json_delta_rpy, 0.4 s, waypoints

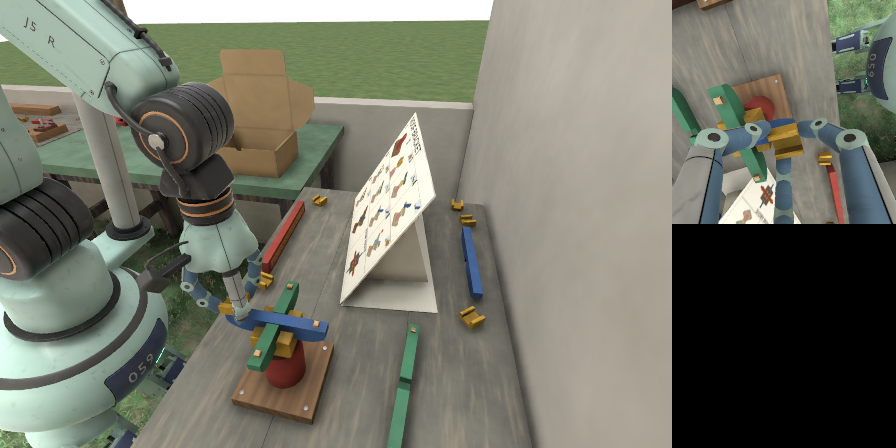R 284 0 167, 1 -3 -100, -71 70 -2, 34, tips 0 -25 146, 21 12 146, -22 12 145. Base. Camera 513 -277 527, -22 79 -57, 97 25 -3

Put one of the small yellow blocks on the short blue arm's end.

{"arm": {"position": {"x": 0.0, "y": 0.0, "z": -2.0}, "grip": 0.13, "thumb": {"thumb_x": 0.0, "thumb_y": 1.5, "thumb_z": -0.5}, "index": {"index_x": -2.5, "index_y": -1.5, "index_z": -0.5}, "middle": {"middle_x": 2.5, "middle_y": -1.5, "middle_z": -0.5}}, "base": {"forward": 0.0, "left": 0.1, "turn_left": 0.0}}
